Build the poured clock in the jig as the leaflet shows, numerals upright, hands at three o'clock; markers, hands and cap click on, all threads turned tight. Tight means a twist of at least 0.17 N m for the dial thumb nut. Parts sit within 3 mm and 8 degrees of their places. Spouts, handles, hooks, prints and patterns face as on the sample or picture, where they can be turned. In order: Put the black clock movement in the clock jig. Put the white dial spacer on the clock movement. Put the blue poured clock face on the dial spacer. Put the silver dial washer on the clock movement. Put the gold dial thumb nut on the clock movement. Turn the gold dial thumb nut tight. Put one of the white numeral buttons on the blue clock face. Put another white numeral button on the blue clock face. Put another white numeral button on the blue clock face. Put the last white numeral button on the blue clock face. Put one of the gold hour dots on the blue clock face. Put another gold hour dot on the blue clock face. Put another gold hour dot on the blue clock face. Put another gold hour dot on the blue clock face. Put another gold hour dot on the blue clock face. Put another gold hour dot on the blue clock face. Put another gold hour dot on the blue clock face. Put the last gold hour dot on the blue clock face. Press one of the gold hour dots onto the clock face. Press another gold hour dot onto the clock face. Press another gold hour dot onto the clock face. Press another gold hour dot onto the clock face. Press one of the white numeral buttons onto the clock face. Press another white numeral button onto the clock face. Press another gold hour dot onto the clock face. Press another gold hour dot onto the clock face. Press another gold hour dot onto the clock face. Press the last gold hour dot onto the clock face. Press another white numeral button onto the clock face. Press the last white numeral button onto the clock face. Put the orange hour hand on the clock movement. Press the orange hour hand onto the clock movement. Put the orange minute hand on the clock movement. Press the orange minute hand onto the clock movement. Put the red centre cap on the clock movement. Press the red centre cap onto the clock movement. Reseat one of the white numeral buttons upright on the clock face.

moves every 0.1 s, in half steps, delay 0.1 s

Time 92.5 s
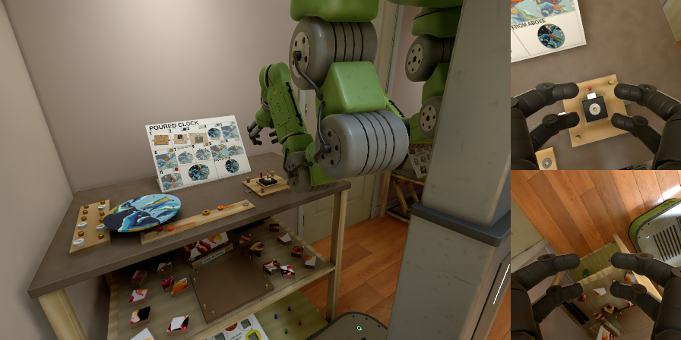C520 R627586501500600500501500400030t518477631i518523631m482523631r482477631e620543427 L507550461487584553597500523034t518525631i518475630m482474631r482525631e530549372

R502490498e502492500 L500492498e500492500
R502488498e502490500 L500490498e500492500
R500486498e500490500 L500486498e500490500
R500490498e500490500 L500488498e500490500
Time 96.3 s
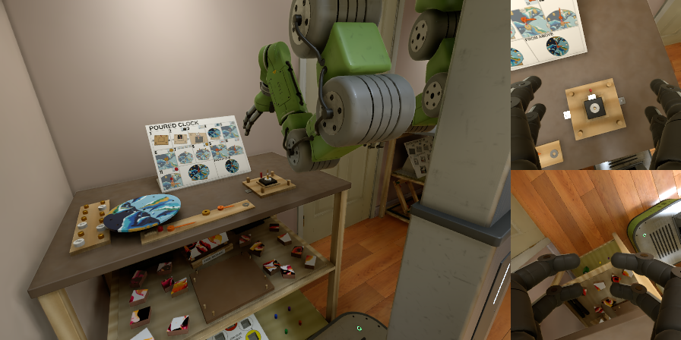C520 R627574501500600500501500400030t518477631i518523631m482523631r482477631e620530427 L507538461487584553597500523123t518569647i518430647m482430647r482570647e530536372

Lr500501500
Lt500498500i500502500m500501500r500499500
L491504491503498504500t500489500i500508500m500506500r500493500
L477512481503494510500t500487500i500512500m500512500r500488500
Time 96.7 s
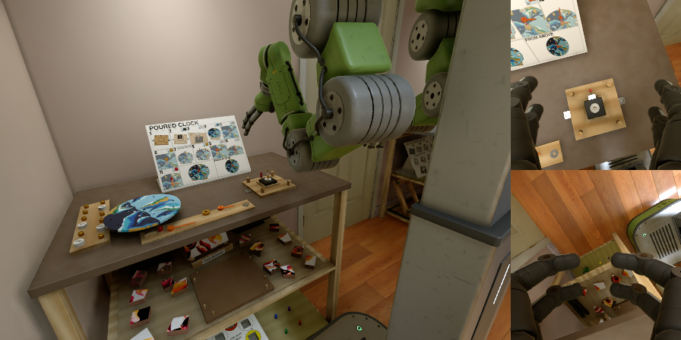C520 R627574501500600500501500400030t518477631i518523631m482523631r482477631e620530427 L507538461487584553597501523126t518573646i518427647m482427647r482574647e530536372

L468518474504492516500t500489500i500512500m500511500r500488500
L461520471503490520500t500493500i500512500m500510500r500489500
L459522470503490522500t500495500i500512500m500510500r500489500
L459522468501488522500t500495500i500512500m500511500r500489500
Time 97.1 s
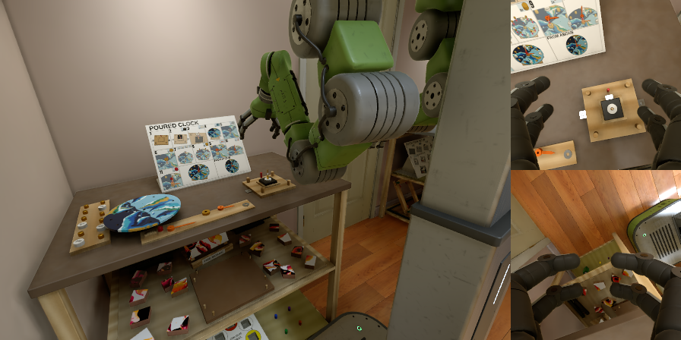C520 R627574501500600500501500400030t518477631i518523631m482523631r482477631e620530427 L499542455474580554595512529100t518559647i518442647m482441647r482559647e532541367

L459522470499488522500t500495500i500512500m500510500r500489500
L459524470498488525500t500494500i500512500m500511500r500489500
L461522469496486525500t500493500i500512500m500511500r500489500
L461522469493486523500t500492500i500512500m500511500r500489500
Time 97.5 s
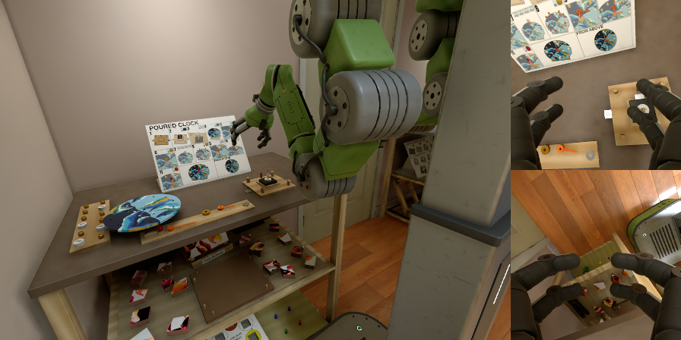C520 R627574501500600500501500400030t518477631i518523631m482523631r482477631e620530427 L490547449456574550589528537079t518552647i518457647m482453647r482546647e534547360

L461524469491486524500t500491500i500512500m500511500r500488500
L459524470491486524500t500491500i500512500m500512500r500488500
L459524472489486522500t500491500i500512500m500512500r500488500
L459524472487486520500t500489500i500512500m500513500r500488500
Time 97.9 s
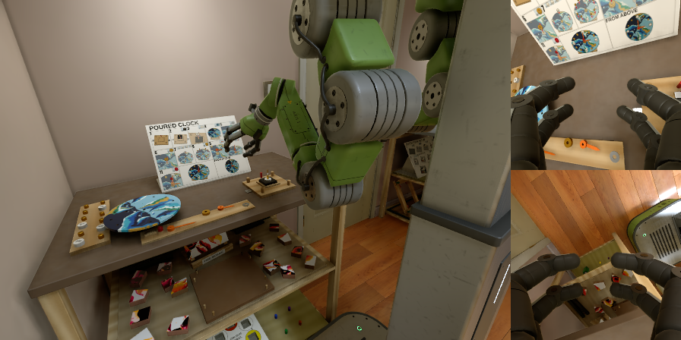C520 R627574501500600500501500400030t518477631i518523631m482523631r482477631e620530427 L480552443439568540578545543055t518541647i518470647m482466647r482533647e535550354

L459524472485484520500t500488500i500511500m500513500r500487500
L459524472483484521500t500488500i500505500m500512500r500489500
L461524471483484519500t500488500i500505500m500506500r500494500
L461526471480484517500t500488500m500504500r500496500
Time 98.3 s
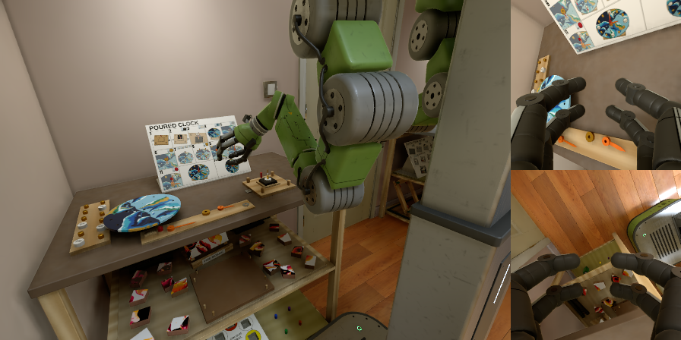C520 R627574501500600500501500400030t518477631i518523631m482523631r482477631e620530427 L472557437427563527567559545032t518529647i518481647m482479647r482520647e535551354

L459526472480482517500t500495499i500511497m500510497r500490497
L460524474478482515500t500499500i500501500m500502500r500499500
L459524472476482514500t500498500m500499500r500501500
L459526472475482512500t500497500m500496501
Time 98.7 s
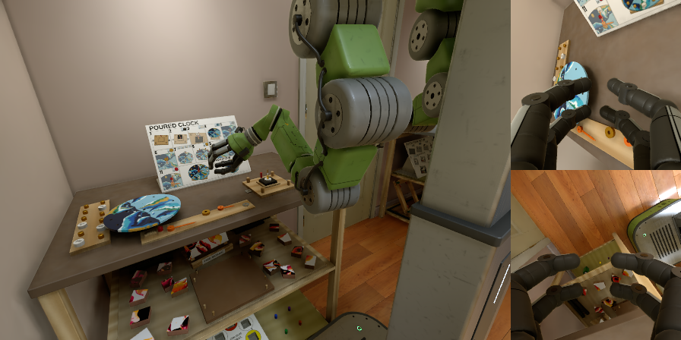C520 R627574501500600500501500400030t518477631i518523631m482523631r482477631e620530427 L463562431417556507553573542016t518520646i518488645m482487646r482513646e535553356

L459526472475482510500m500498500
L460524474475482508500
L460524474475482506500t500499500
L459526472475480506500
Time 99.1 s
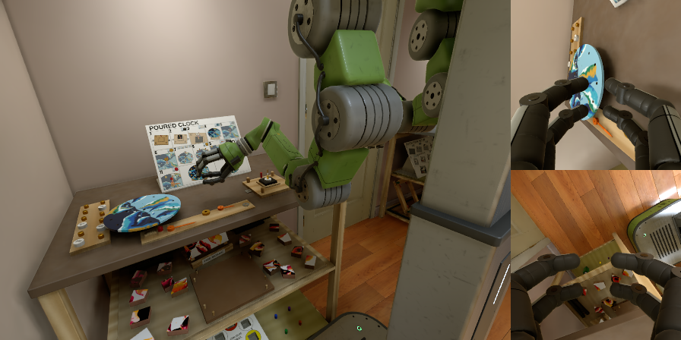C520 R627574501500600500501500400030t518477631i518523631m482523631r482477631e620530427 L453568424414548483541585532017t518517646i518484647m482484647r482517647e533554363

L462530473476482504500
L468534476478484501500
L477534481484488500500
L484528486490492500500
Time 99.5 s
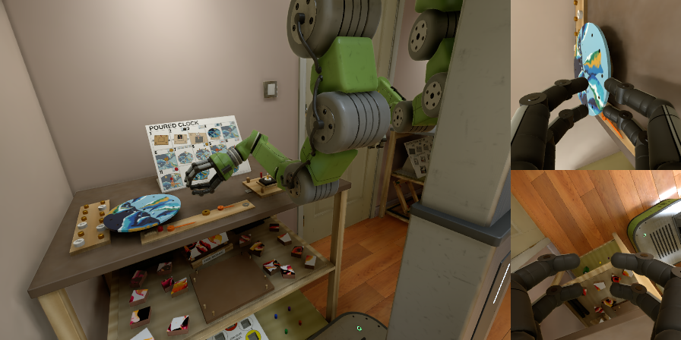C520 R627574501500600500501500400030t518477631i518523631m482523631r482477631e620530427 L445575418416541464536591522017t518516646i518484647m482484647r482517647e529554370

L489528492494494499500
L493528493496496499500
L497528494
L497526496498498500500
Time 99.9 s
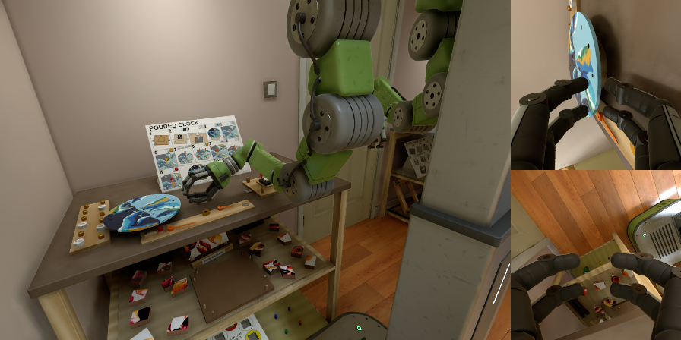C520 R627574501500600500501500400030t518477631i518523631m482523631r482477631e620530427 L443582416418540458535592518017t518516646i518484647m482484647r482517647e527555373

L500516498
L500506498
hold
hold
L491500493
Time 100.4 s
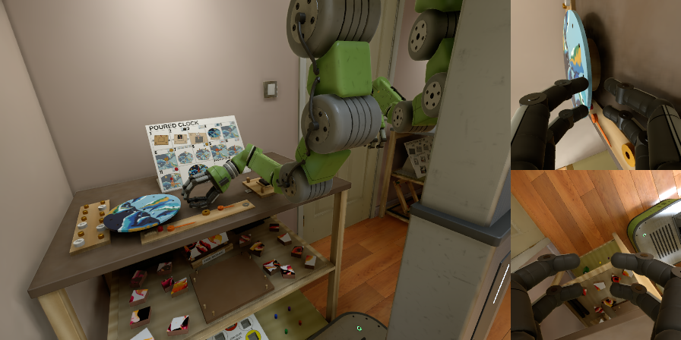C520 R627574501500600500501500400030t518477631i518523631m482523631r482477631e620530427 L442585416418539457535592518017t518516646i518484647m482484647r482517647e527555374

L480500489
L476500485
L474500486502502500500
L476500485
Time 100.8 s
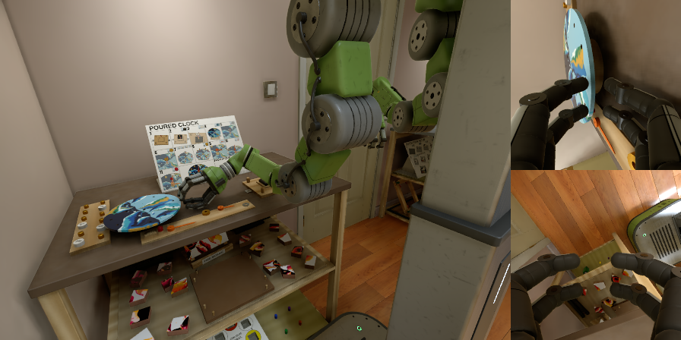C520 R627574501500600500501500400030t518477631i518523631m482523631r482477631e620530427 L440585415419539457535592518017t518516646i518484647m482484647r482517647e526555373

L480500487t500498500i500503500m500503500r500497500
L489500492t500496500i500505500m500505500r500495500
Lt500496500i500505500
Lt500496500i500506500m500505500r500495500
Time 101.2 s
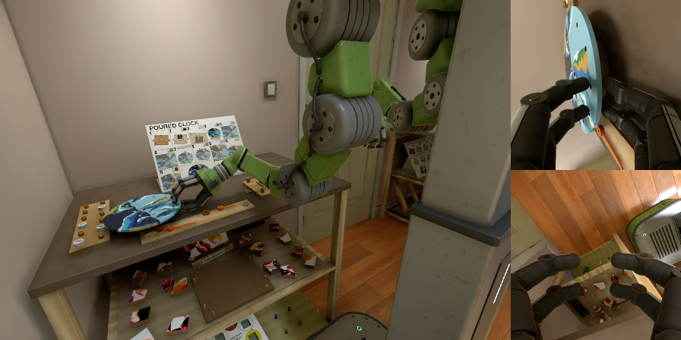C520 R627574501500600500501500400030t518477631i518523631m482523631r482477631e620530427 L434585412418540458535592518013t518515646i518486647m482486647r482515647e526555373

Lt500496500i500506500m500505500r500495500
Lt500496500i500506500m500505500r500495500
Lt500500501i500502499m500501499r500499499
Lt500487494i500521489m500520490r500481490
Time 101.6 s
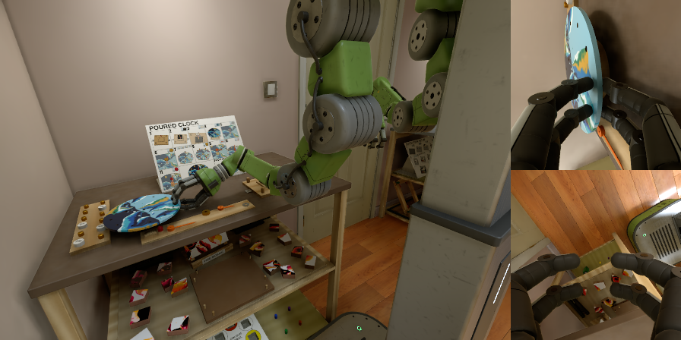C520 R627574501500600500501500400030t518477631i518523631m482523631r482477631e620530427 L434585412418540458535592518005t518511647i518490648m482489648r482510647e526555373

Lt500475484i500537474m500536475r500464475
Lt500467476i500546461m500545463r500455463
L500498498t500468477i500544464m500543465
L500490500497500505500m500543466
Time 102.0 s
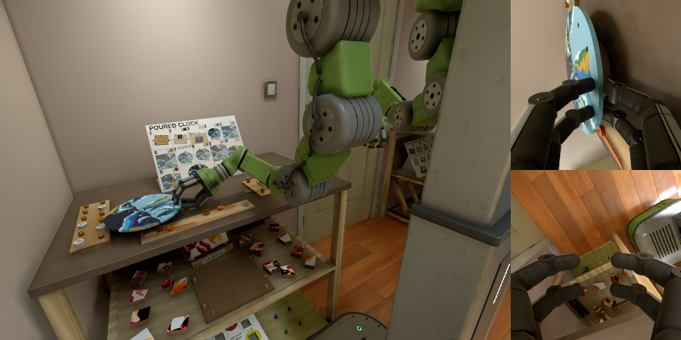C520 R627574501500600500501500400030t518477631i518523631m482523631r482477631e620530427 L434585412418539458534592518001t518509646i518492646m482492645r482509646e526555373

L502484500495500509500r500456465
L502482498489500520500t500469479
L500480498483500533500
L500478500482500539500
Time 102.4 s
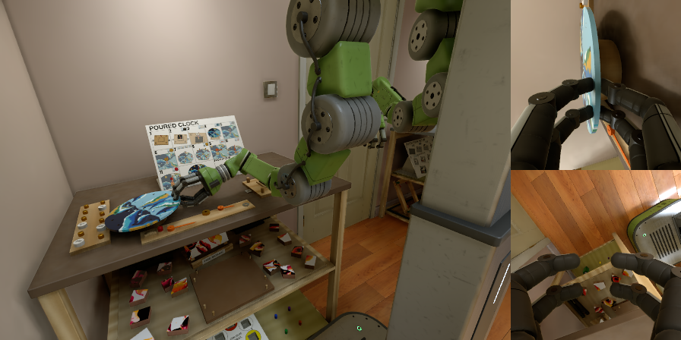C520 R627574501500600500501500400030t518477631i518523631m482523631r482477631e620530427 L434582412415529456526596513000t518507645i518492646m482492645r482507645e526556373

L504476499483500537500t500471481i500545464m500544465r500459468
L514466502487504524500t500472481i500546462m500545463r500460469
L527460504494508513500
L550464509499516506500t500474483i500547460m500546461r500461471
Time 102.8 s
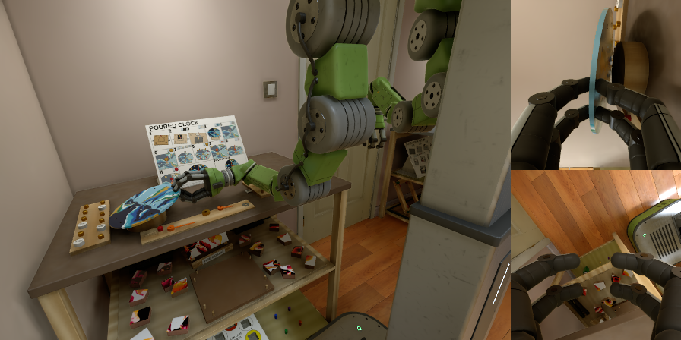C520 R627574502500600500501500400030t518477631i518523631m482523631r482477631e620530427 L436574413410501456501600501000t518505643i518491647m482491646r482505643e526557374

L571472512500522502500
L577478515500524500500
L577482517498524500500
L579486516498524502500
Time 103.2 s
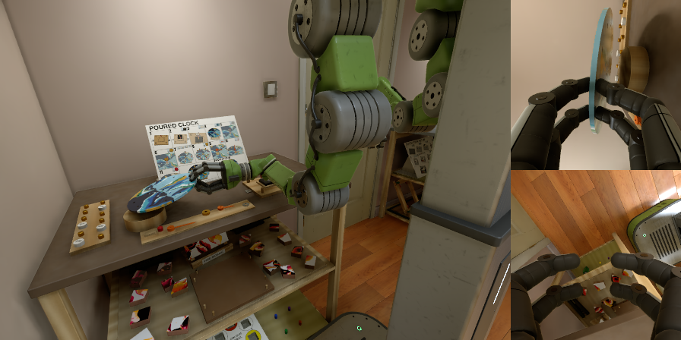C520 R627574501500600500501500400030t518477631i518523631m482523631r482477631e620530427 L451568417404501471501600501000t518505643i518491647m482491646r482505643e533557363

L579490516500526502500
L579496516500526500500
L582498518500526500500t500475483i500547459m500546460r500462472
L582498518500528502500
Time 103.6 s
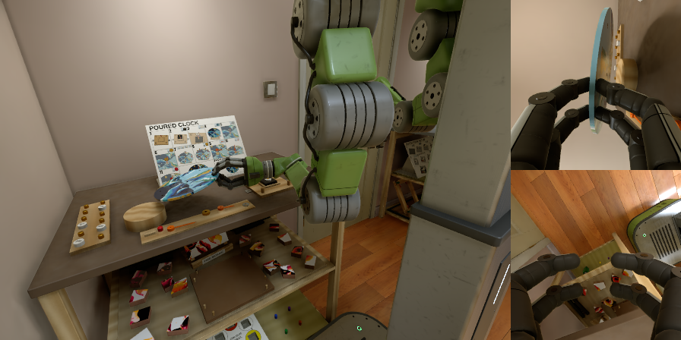C520 R627574501500600500501500400030t518477631i518523631m482523631r482477631e620530427 L468567422400501490501600500000t518505643i518491647m482491646r482505643e534557352

L579500516500528502500
L579500516500528502500
L580500518500528500500
L578500519500528500500
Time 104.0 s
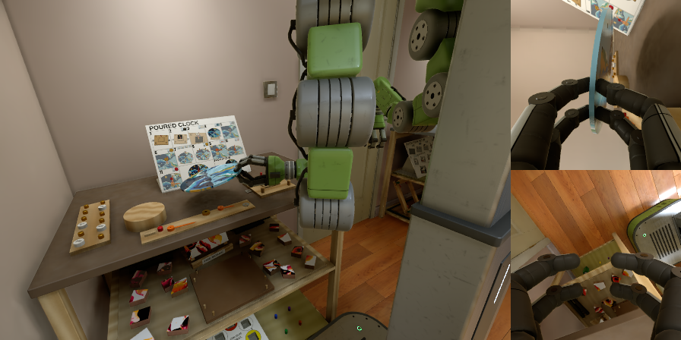C520 R627574501500600500501500400030t518477631i518523631m482523631r482477631e620530427 L486567426401500512500600500000t518505643i518491647m482491646r482505643e531556345

L578500521500530500500
L578500521500530502500
L578502521500530502500t500475484i500548458m500547459r500462473
L578502523500530500500
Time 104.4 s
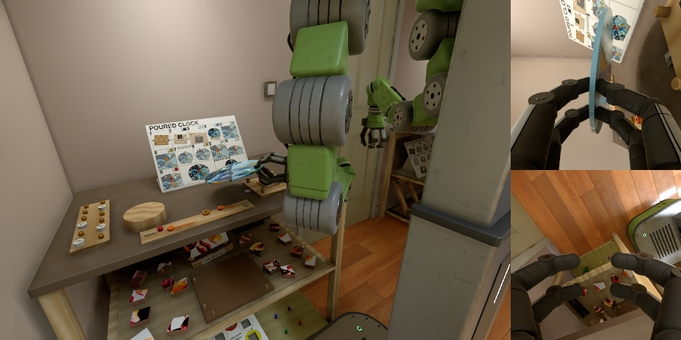C520 R627574501500600500501500400030t518477631i518523631m482523631r482477631e620530427 L503566432406500533500600500000t518505643i518491647m482491646r482505643e525555344

L579502525500532500500
L577504525500532500500
L572506524500530500500
L558504520500524500500t500476485i500548457r500463474
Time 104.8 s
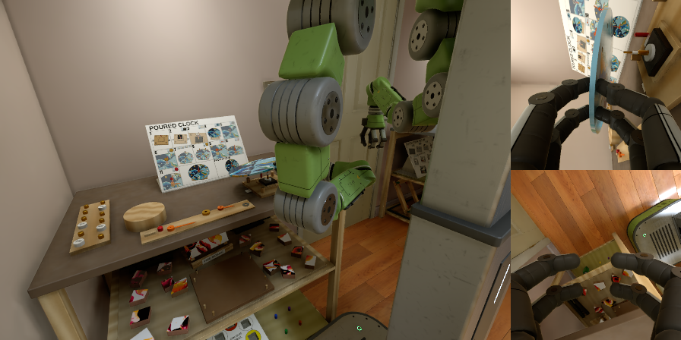C520 R627574501500600500501500400030t518477631i518523631m482523631r482477631e620530427 L520567438416500554500600500000t518505643i518491647m482491646r482505643e522556347

L541504514500518500500
L521502507500510502500
hold
hold
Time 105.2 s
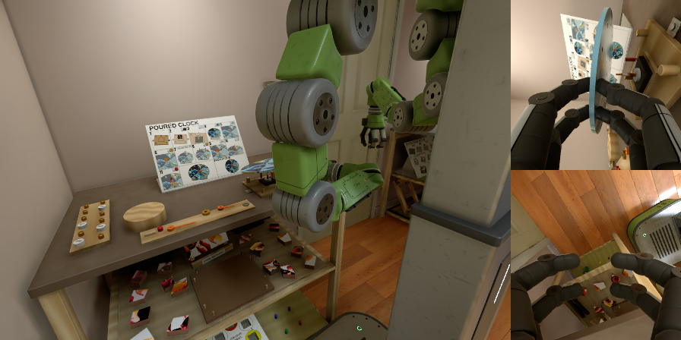C520 R627574501500600500501500400030t518477631i518523631m482523631r482477631e620530427 L527568441422500563500600500000t518505643i518491647m482491646r482505643e522556349

hold
L496508499500502500500
L494516501i500548456m500547457r500463475
L494520501
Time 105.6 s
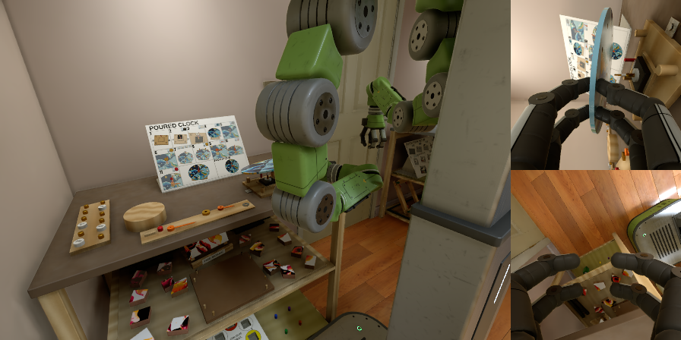C520 R627574501500600500501500400030t518477631i518523631m482523631r482477631e620530427 L527569441423500564500600500000t518505643i518491647m482491646r482505643e521556348

L496518499
L498518498500502500500
L500520498
L500520498
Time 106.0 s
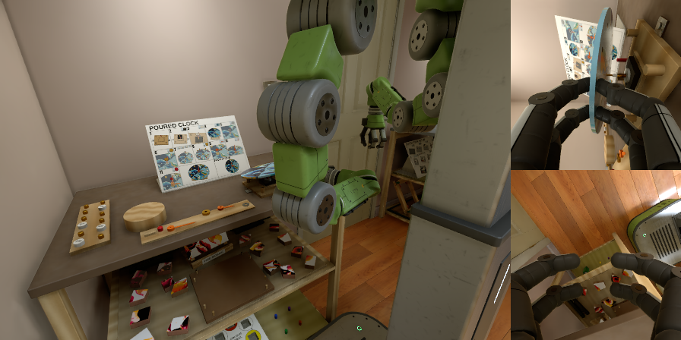C520 R627574501500600500501500400030t518477631i518523631m482523631r482477631e620530427 L526574441423500564500600500000t518505643i518491647m482491646r482505644e521556348

L500520498500500498500
L502520498495500495500
L502518498492500489500t500476486i500548455r500464476
L502514498488500486500
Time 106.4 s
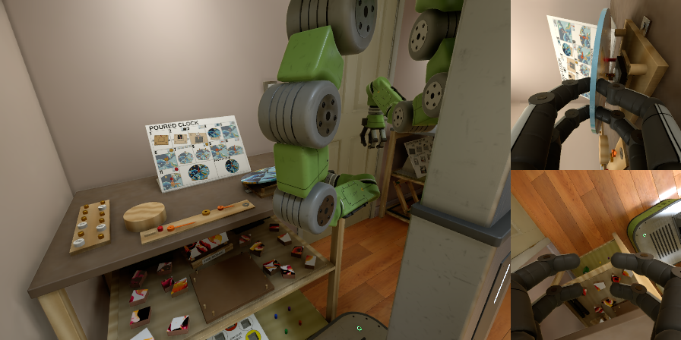C520 R627574501500600500501500400030t518477631i518523631m482523631r482477631e620530427 L526578441423504564503600497000t518506644i518491647m482491646r482506644e522557348

L499514496485500482500
L500514498485500482500
L500514500485500482500t500474483i500546457m500546458r500462474
L500514500485500480500
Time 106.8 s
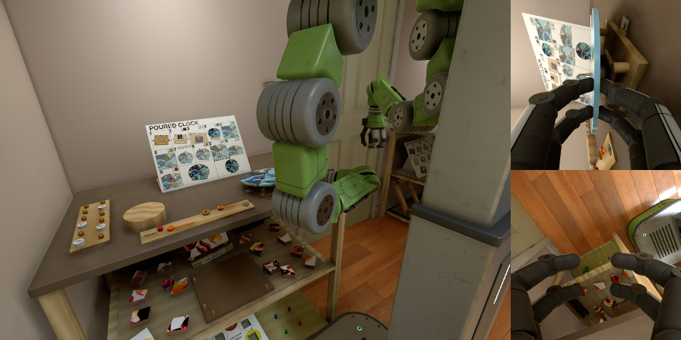C520 R627574501500600500501500400030t518477631i518523631m482523631r482477631e620530427 L527582441425520563515598487000t518507645i518493646m482492645r482507645e521556347

L500514498485500480500t500473482i500545458m500544460
L498514500485500482500t500472482i500545460m500544461r500460472
L498512500485500484500t500470481i500544461m500543462r500459470
L500508498i500543462m500542463r500457468
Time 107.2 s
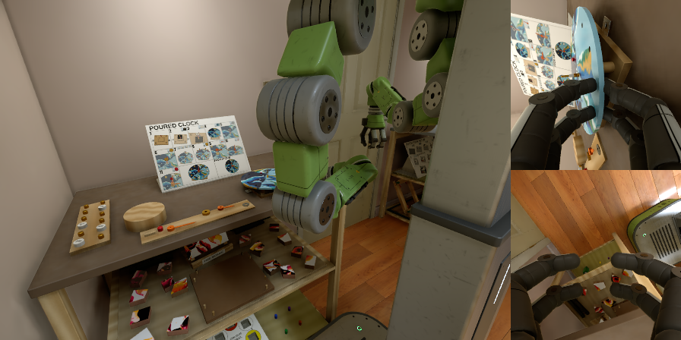C520 R627574501500600500501500400030t518477631i518523631m482523631r482477631e620530427 L527585441428536560528593477000t518510646i518494644m482494644r482509647e521555346

hold
L498506498497502496500
hold
hold
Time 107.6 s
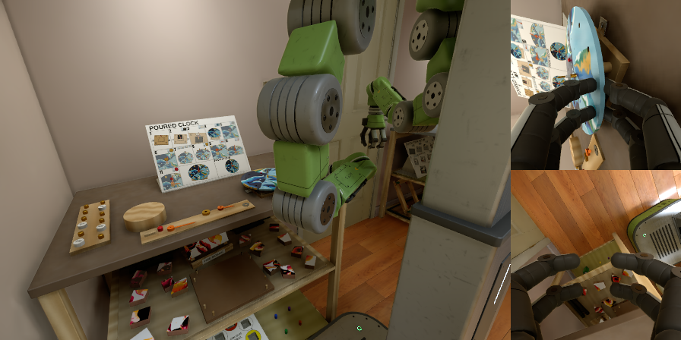C520 R627574501500600500501500400030t518477631i518523631m482523631r482477631e620530427 L527586441430539559530592475000t518510646i518494645m482494644r482510647e521555346

hold
L500502500t500475486i500535474m500534475r500465477
L500500500t500491496i500514493m500513493r500486494
Lt500501500i500499500m500499500r500500501
L499500496t500501500r500501500
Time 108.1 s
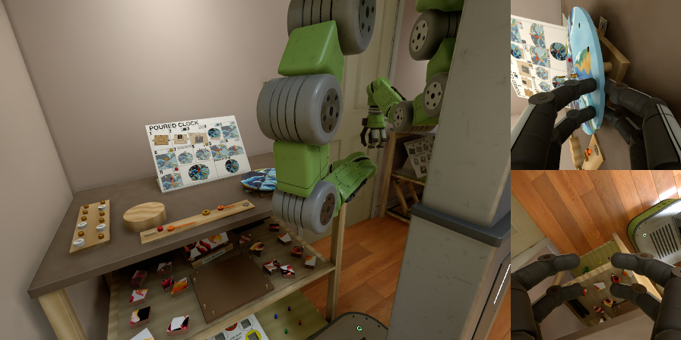C520 R627574501500600500501500400030t518477631i518523631m482523631r482477631e620530427 L527586441430539559530592475001t518511646i518494645m482494644r482510647e521555345

L510500488t500502500i500498500m500498500r500501500
L523500478t500502500i500498500m500498500r500502499
L530496473500498498500t500505499i500495500m500495500r500506499
L530490471501496494500t500504500i500493501m500493501r500506499
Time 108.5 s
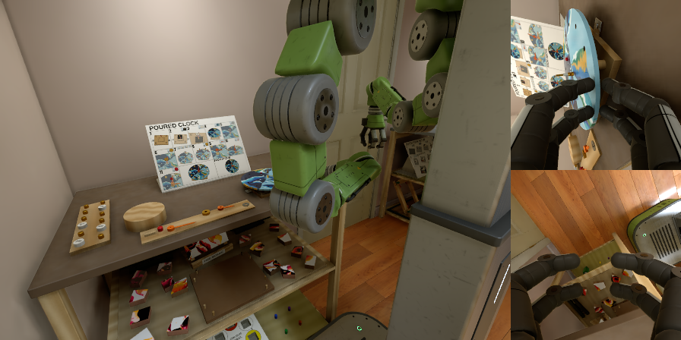C520 R627574501500600500501500400030t518477631i518523631m482523631r482477631e620530427 L530586438430541559531591474007t518514647i518491645m482491645r482512647e520554346

L521464481506488475500t500502500r500504499
L511438490511478454500m500496501
L503424493512470444500i500498501m500498501
L499422496512468444500
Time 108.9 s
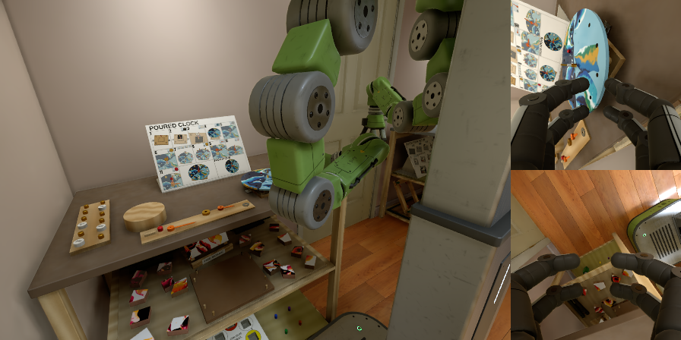C520 R627574501500600500501500400030t518477631i518523631m482523631r482477631e620530427 L534577435435554554555582484016t518517646i518485646m482484646r482517646e520553347

L497436496509472454500m500499501
L498454498507478469500i500499500
L498474498504486483500
hold
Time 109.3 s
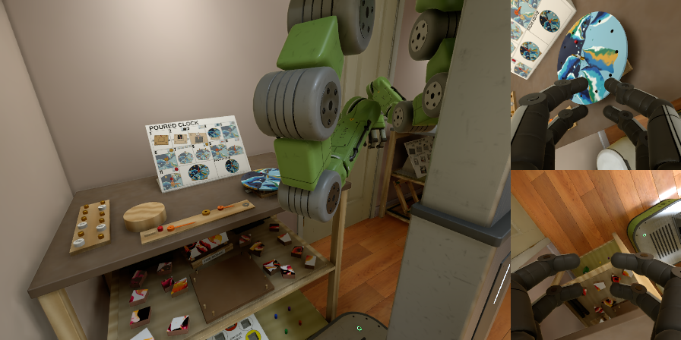C520 R627574501500600500501500400030t518477631i518523631m482523631r482477631e620530427 L534565434445569547579562501017t518517647i518483647m482483647r482517646e524551348

hold
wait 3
Lt500503501i500497501m500497501r500503501
Lt500517504i500484504m500484504r500516504
Lt500537505i500463505m500463505r500537505
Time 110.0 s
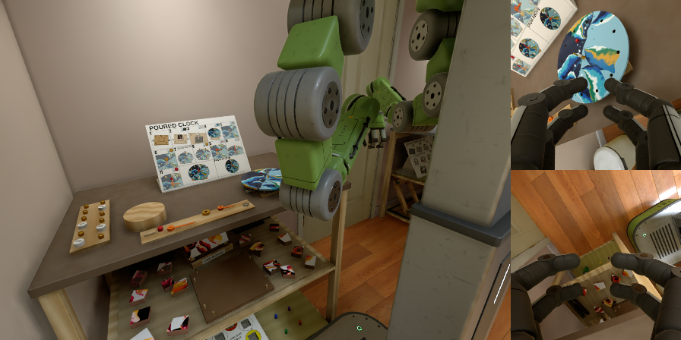C520 R627574501500600500501500400030t518477631i518523631m482523631r482477631e620530427 L534565434445570546579561502018t518517647i518483647m482483647r482517646e525551349

Lt500546501i500451500m500451500r500549500
Lt500540496i500457496m500457496r500543496
Lt500525495
hold
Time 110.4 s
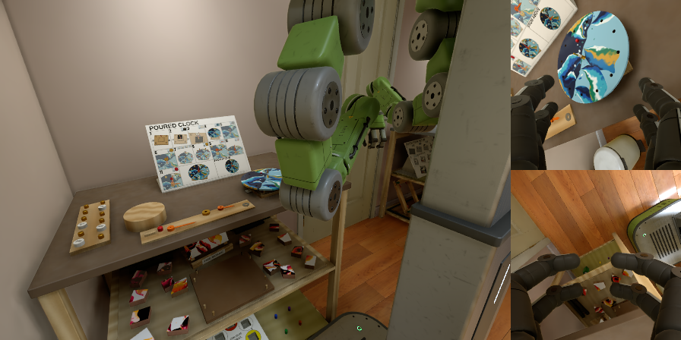C520 R627574501500600500501500400030t518477631i518523631m482523631r482477631e620530427 L534565434445570546579561502098t518557651i518444651m482444651r482556651e525551349

hold
Lt500501499
L500490498t500499500
L500474500
